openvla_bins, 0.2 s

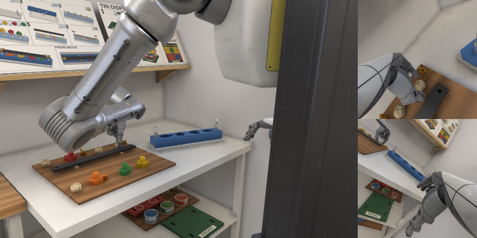R 296 101 1025, -22 84 50, -55 -53 65, 104, tips 9 -10 133, 25 112 135, 7 113 135, -11 113 131. L -242 93 1127, -3 96 27, 36 26 -89, 23, tips 14 -23 134, 17 -78 135, 7 -47 80, -11 -43 72. Base. Camera 415, 2 -97 -25

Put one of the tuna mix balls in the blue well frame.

128 128 128 128 128 128 255 128 128 128 128 128 128 128 128 128 128 128 128 128 128 128 128 128 128 42 129 123 128 128 133 128 128 128 128 128 128 128 128 128 128
